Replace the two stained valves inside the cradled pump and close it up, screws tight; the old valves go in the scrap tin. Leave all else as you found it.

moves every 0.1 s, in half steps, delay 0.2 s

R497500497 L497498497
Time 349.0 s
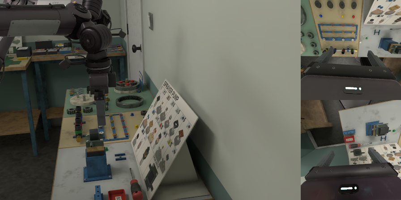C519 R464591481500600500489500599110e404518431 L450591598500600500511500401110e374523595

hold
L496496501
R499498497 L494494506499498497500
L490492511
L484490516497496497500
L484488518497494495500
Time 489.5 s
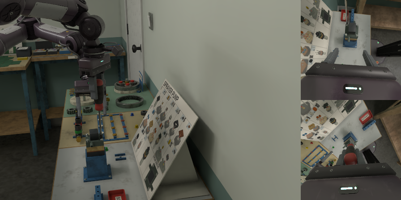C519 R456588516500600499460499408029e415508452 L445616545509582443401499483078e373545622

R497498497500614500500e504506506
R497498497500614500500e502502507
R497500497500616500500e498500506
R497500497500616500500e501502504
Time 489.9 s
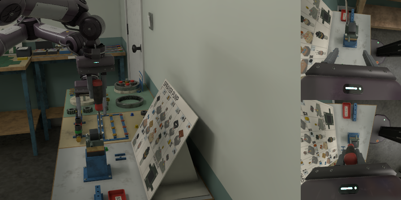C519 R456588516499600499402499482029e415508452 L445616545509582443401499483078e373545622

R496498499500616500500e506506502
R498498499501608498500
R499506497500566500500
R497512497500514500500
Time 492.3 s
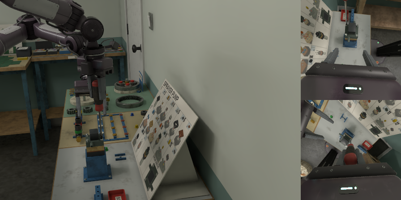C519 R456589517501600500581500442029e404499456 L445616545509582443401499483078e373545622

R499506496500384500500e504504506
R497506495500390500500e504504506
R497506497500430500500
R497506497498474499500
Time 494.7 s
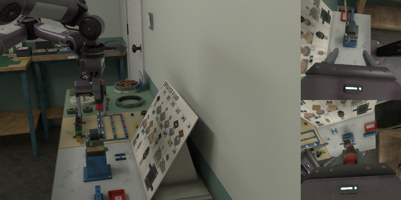C519 R456588516500600499492499400029e415508452 L445616545509582443401499483078e373545622

R497498497500616500500e500502506
R497498497500616500500e502504507
R497500497500614500500e503504505
R499500497500614500500e501504503
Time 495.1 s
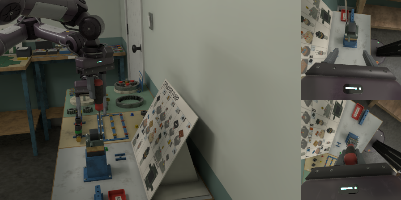C519 R456588516500600499418499442029e415508452 L445616545509582443401499483078e373545622

R499498497500616500500e501502503
R497498497500616500500e501502503
R497498497501614498500
R496500499501606498500
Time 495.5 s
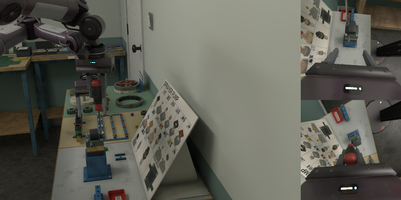C519 R456588516499600499401500514029e415508452 L445616545509582443401499483078e373544622

R497506497502568501500
R499512497502516501500
R497508497500454500500e491494510
R497506497500408500500e480482517
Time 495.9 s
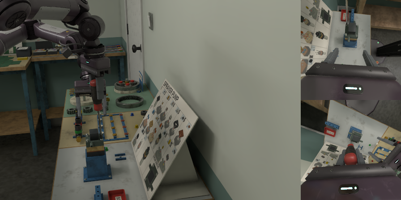C519 R456589517500600500441500581029e418511451 L445616545509582443401499483078e373544622

R497506497498388499500
R497506497498382499500
R497506497497382501500e476478517
R497506497499382502500
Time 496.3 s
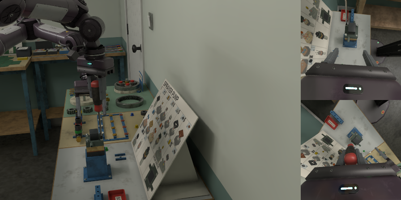C519 R456589516500600500409500542029e415508452 L445616545509582443401499483078e373545622

R497506497500382500500
R497506497500382500500e471482518
R497506497498382499500
R497506497498382499500
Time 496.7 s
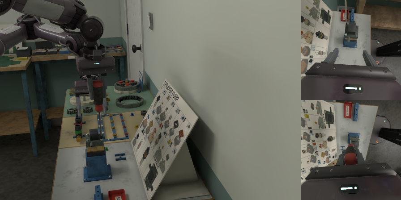C519 R456589517500600500406500467029e410503454 L445616545509582443401499483078e373544622

R497506495500382500500e493494510
R497506495500382500500e501500504
R497506495500382500500e503502505
R497506495500382500500e504504506
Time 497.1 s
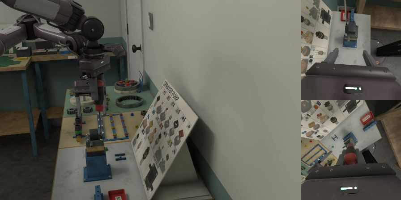C519 R456589517500600499475500403029e404499456 L445616545509582443401499483078e373545622

R497506497498382499500e504504506
R497506497498382499500e502504507
R497506495500382500500e503504505
R499506496500382500500e505504504
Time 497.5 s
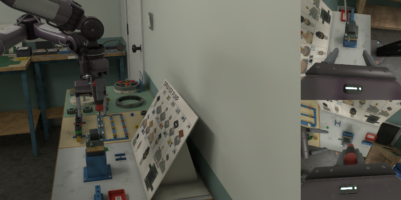C519 R456589517501600500549500413029e404499456 L445616545509582443401499483078e373544622

R499506496500382500500e504504506
R499506497500382500500e507506504
R497506497498382499500e507506504
R497504497500392500500
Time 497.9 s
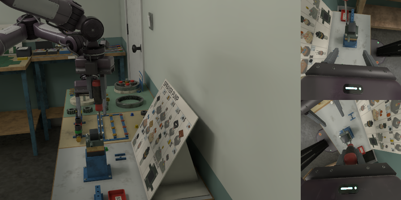C519 R456589517500600500600500492029e404499456 L445616545509582443401499483078e373544622

R497498495500432500500
R497492497500482500500
R497492497500542500500
R497494497500590500500
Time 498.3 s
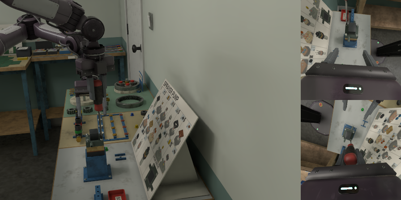C519 R456589517500600501580499560029e403498456 L445616545509582443401499483078e373544622

R499496497500610500500
R499498497501614498500
R497500497498614499500
R497498497500614500500
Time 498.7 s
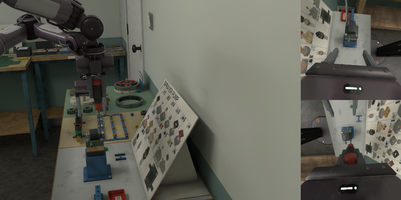C519 R456588517500600500598500520029e406500454 L445616545509582443401499483078e373544622

R499498497500614500500
R497498497500614500500
R497498497500614500500e520522502
R499498497501614498500e509512505
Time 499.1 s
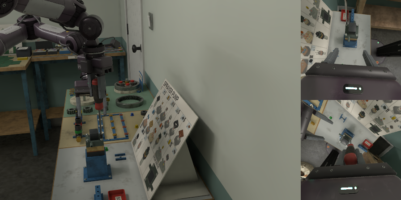C519 R456588516500600500571499430029e412505452 L445616545509582443401499483078e373544622

R497500497501614498500e504506508
R497500497500614500500e501502509
R497498497500616500500e499502508
R497498497500616500500e499502508
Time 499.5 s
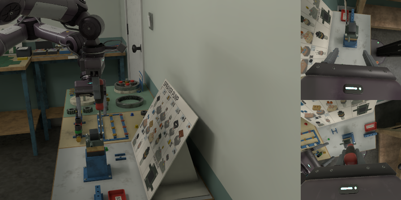C519 R456588516501600499492499400029e415508452 L445616545509582443401499483078e373545622

R497498497500614500500e500502506
R497498497500614500500e502502507
R496498499500614500500e503504505
R496498499500616500500e503504505
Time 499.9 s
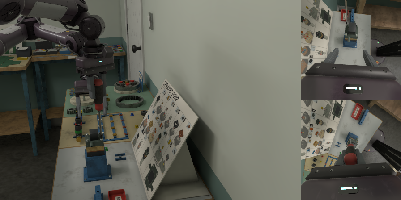C519 R456588516500600499418499442029e415508452 L445616545509582443401499483078e373545622

R499500497500616500500e501502504
R499500497501614498500e503504503
R497498497501614498500e504504501
R497498497500608500500e501502503
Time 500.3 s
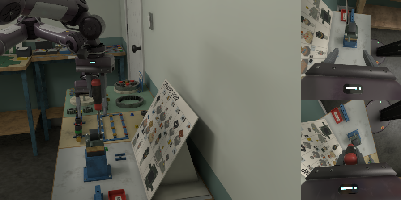C519 R456588517499600499401499515029e415508452 L445616545509582443401499483078e373544622

R497498497500566500500
R497498497500522500500
hold
hold
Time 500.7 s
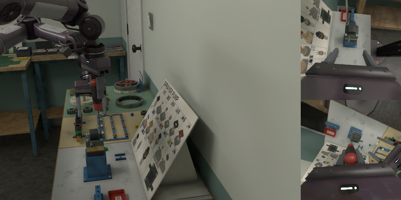C519 R456588517500600500444500583029e415508452 L445616545509582443401499483078e373544622

R499506497
R499512497500492500500
R497510497500452500500e491496508
R497506497500410500500e479484512
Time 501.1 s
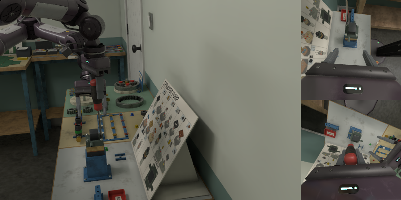C519 R456589516499600500445500583029e416508452 L445616545509582443401499483078e373544622

R497506497500388500500
R497506497500384500500
R497506497498384499500e473480519
R497506497498382499500
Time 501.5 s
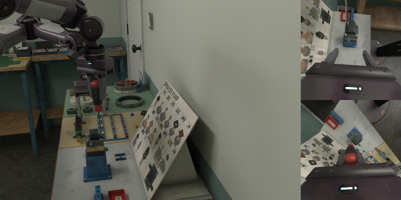C519 R456589516500600500409500541029e412505453 L445616545509582443401499483078e373545622

R497506497500382500500
R497506497500382500500
R497506497498382499500e489494515
R497506497498384499500e499502510
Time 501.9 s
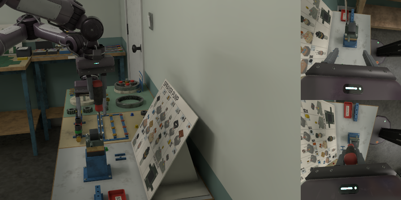C519 R456589517500600500410500457029e406501455 L445616545509582443401499483078e373545622

R497506497499384502500e502504507
R497506495499382502500e504506506
R497506495500384500500e505504504
R497506495500384500500e503502505
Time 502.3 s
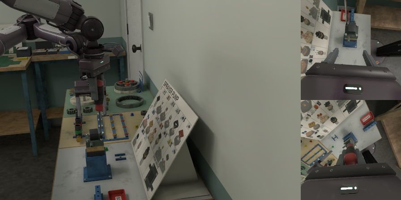C519 R456589517500600499475500403029e404499456 L445616545509582443401499483078e373545622

R497506497498384499500e504504506
R497506497498382499500e504506506
R499506497498382499500e502504507
R499506496500384500500e504504506
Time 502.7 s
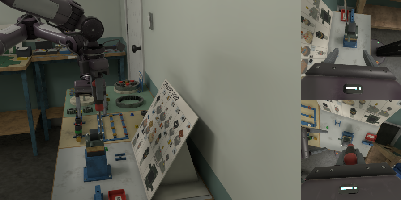C519 R456589516501600500549500413029e404499456 L445616545509582443401499483078e373545622

R499506496500384500500e505504504
R497506495500382500500e504504506
R497506497498382499500e504504506
R497504497498392499500e507506504
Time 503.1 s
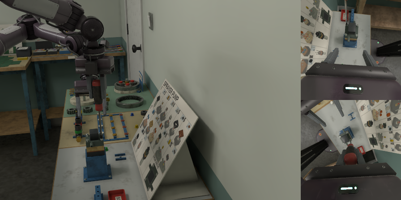C519 R456589517501600500600499492029e404499456 L445616545509582443401499483078e373545622

R499498497500432500500
R499492496500484500500
R497492497500544500500
R497494497500590500500
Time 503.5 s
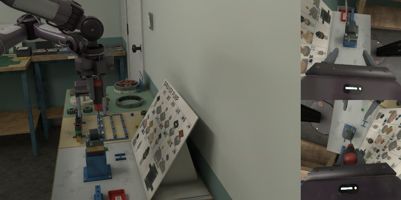C519 R456589517500600500580499560029e404499455 L445616545509582443401499483078e373545622

R497496497500610500500
R499498497501614498500
R499498497501614498500
R497498497500614500500
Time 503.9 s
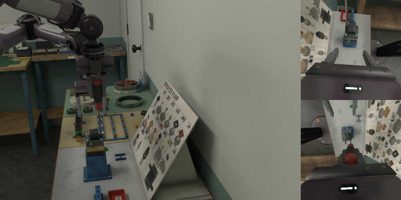C519 R456588516500600500600500509029e407501454 L445616545509582443401499483078e373545622

R497500497500614500500e522522503
R497500497500614500500
R497498497500614500500e515516505
R499498497500614500500e506508508
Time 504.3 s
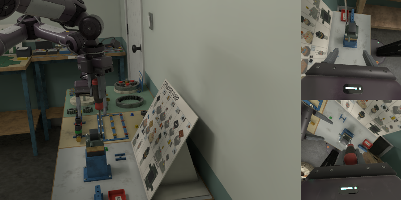C519 R456588516501600500571499430029e413506452 L445616545509582443401499483078e373545622

R496498499500614500500e502504507
R497498497501614498500e502504507
R497498497501616498500e500502506
R497500497500616500500e502504507
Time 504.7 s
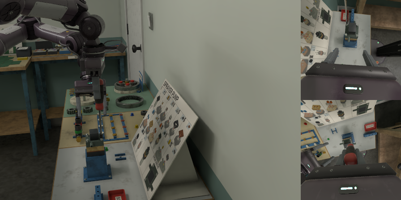C519 R456588516500600499492499400029e415508452 L445616545509582443401499483078e373545622

R497498497500614500500e502504507
R497498497500614500500e500502506
R499498497500616500500e500502506
R497500497500616500500e501502504
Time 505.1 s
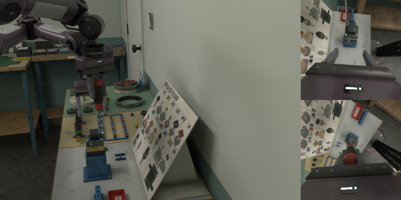C519 R456588516500600499425499434029e415508452 L445616545509582443401499483078e373545622

R497500497500614500500e501502503
R499498497501614498500e504506501
R498498499501616498500e504506501
R496500499502608501500
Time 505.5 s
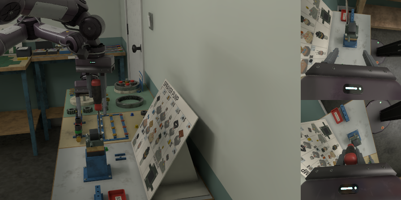C519 R456588516499600499401499515029e415508452 L445616545509582443401499483078e373545622

R497506497500566500500
R497512497500516500500
R497508497500456500500
R497506497500408500500
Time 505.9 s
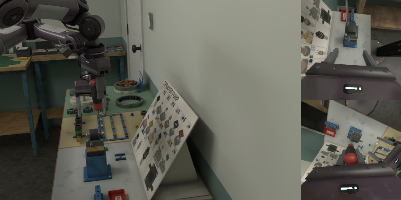C519 R456589517500600500444500583029e417510451 L445616545509582443401499483078e373545622

R497506497500386500500
R497506497499382502500e476478517
R499506497499382502500
R497506497498382499500
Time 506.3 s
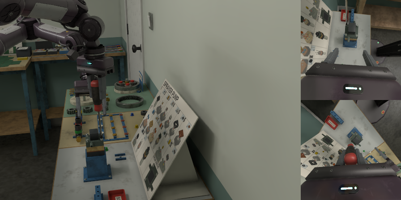C519 R456589516500600500409500542029e415508452 L445616545509582443401499483078e373545622

R495506496498382499500
R497506497500382500500e471482518
R497506495499382502500
R497506497500382500500e482490515
